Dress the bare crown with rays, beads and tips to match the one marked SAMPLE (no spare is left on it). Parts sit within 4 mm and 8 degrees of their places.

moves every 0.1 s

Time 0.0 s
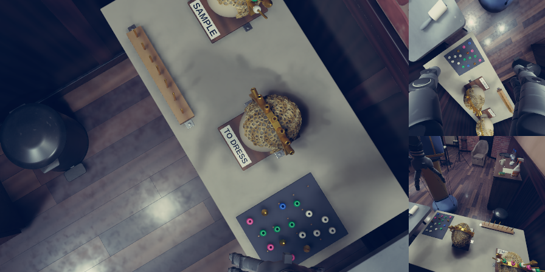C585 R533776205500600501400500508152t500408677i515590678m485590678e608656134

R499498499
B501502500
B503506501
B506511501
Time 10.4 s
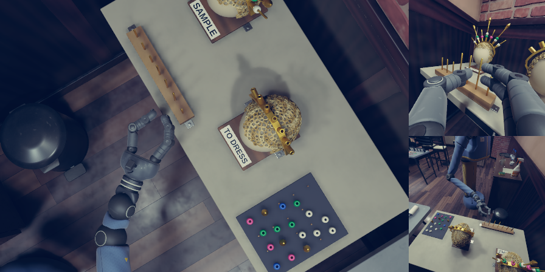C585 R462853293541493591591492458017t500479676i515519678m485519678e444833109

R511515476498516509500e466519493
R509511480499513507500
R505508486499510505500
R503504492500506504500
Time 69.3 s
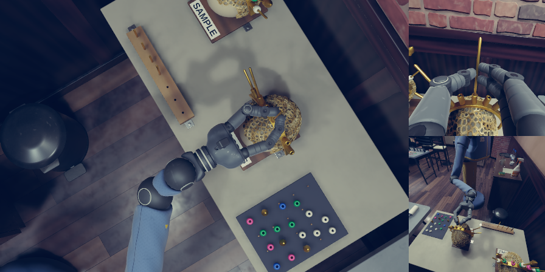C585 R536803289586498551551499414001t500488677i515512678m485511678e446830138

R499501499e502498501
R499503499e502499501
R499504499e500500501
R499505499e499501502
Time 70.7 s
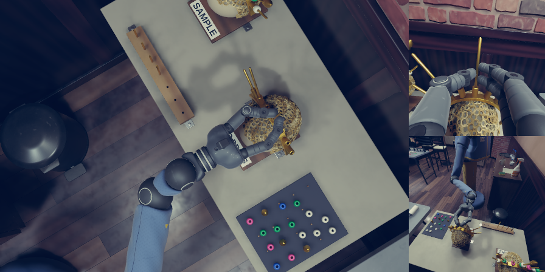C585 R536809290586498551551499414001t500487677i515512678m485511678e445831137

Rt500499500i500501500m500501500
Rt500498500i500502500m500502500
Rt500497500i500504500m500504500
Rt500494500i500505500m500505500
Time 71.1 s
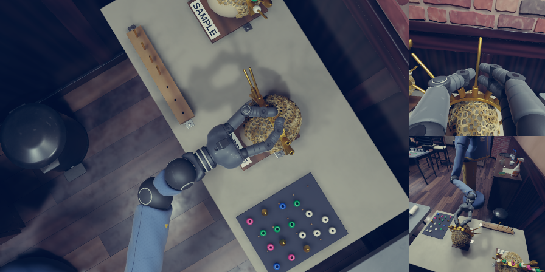C585 R536809290586498551551499414008t500484677i515515678m485514678e445831137

Rt500494500i500505500m500506500
Rt500496499
hold
hold
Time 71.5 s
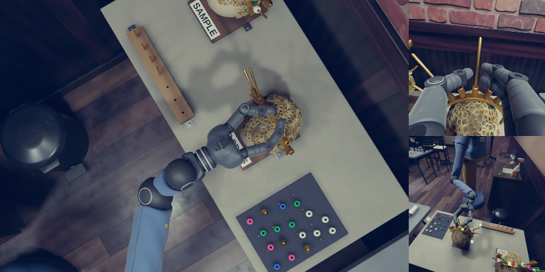C585 R536809290586498551551499414017t500480677i515519678m485519678e445831137

hold
hold
hold
R488498492
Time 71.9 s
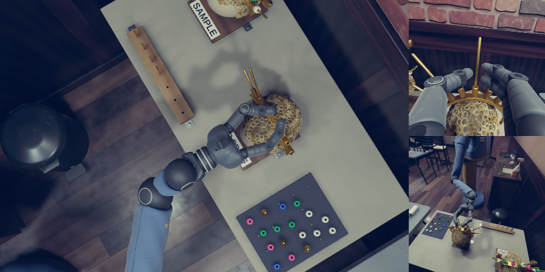C585 R536809289586498551551499414017t500479677i515519678m485519678e445831137

R476499485e493506488
R465504485500499500500e490508483
R461509491500496500500e489508483
R459518503500493500500e490508485
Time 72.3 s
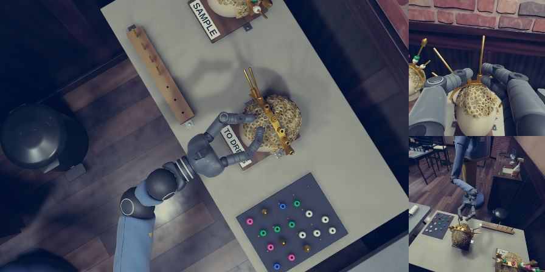C585 R521812285584499555555499416017t500479677i515519678m485519678e441834130

R459526513500490500500e493506487
R461528518500489500500e495503489
R460530519500488500500e496502490
R460529518500488500500e497502491
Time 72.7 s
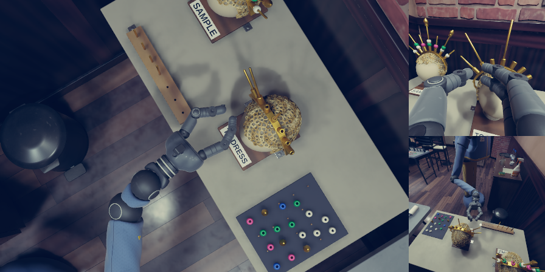C585 R505824293574499567567499426017t500479677i515519678m485519678e438837126

R460529518500488501500e498502492
R460529519500487501500e499501494
R459530519500487501500e499500496
R460529518500487500500e499500498
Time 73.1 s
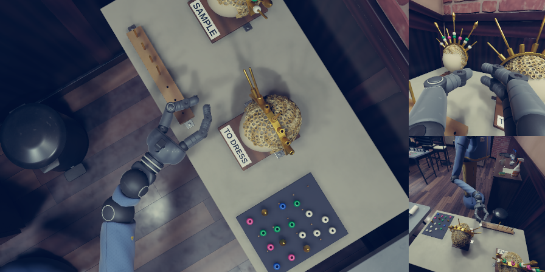C585 R488837302562500578578500438017t500479677i515519678m485519678e436838124

R461529518500488500500
R460530519499487500500
R461528519499487501500e502499505
R461529519500487501500e503499507
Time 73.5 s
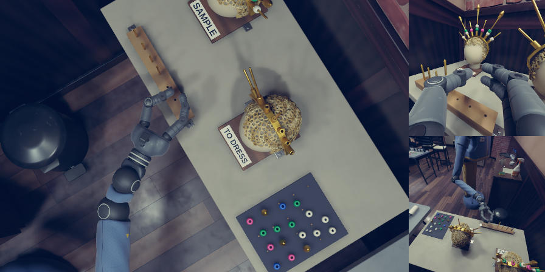C585 R471850311548500588588500452017t500479677i515519678m485519678e434839125

R462528519500488500500e501500510
R466525519500489500500e499500512
R473520521500490500500e499499516
R485514523e500498521
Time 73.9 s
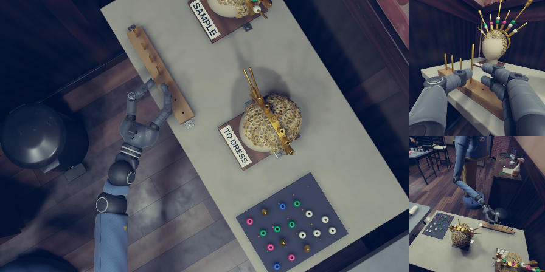C585 R458861320535500594594500465017t500479677i515519678m485519678e433839130

R496506525499496501500e501497525
R503501523e501497524
R506498518500499500500e501497520
R504498510
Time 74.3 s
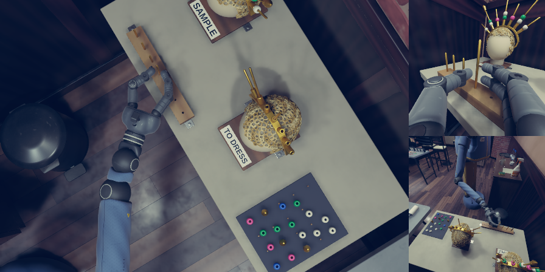C585 R460862329533500594594500467017t500479677i515519678m485519678e433838139

R501497503
hold
hold
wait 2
Rt500505500i500494500m500494500
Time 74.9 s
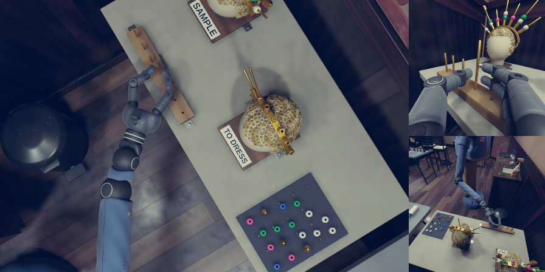C585 R460862329533500594594500467017t500479677i515519678m485519678e433838140

R499497500
Rt500505500i500494500m500494500
R499497499t500505500i500494499m500494499
Rt500505500i500494499m500494499
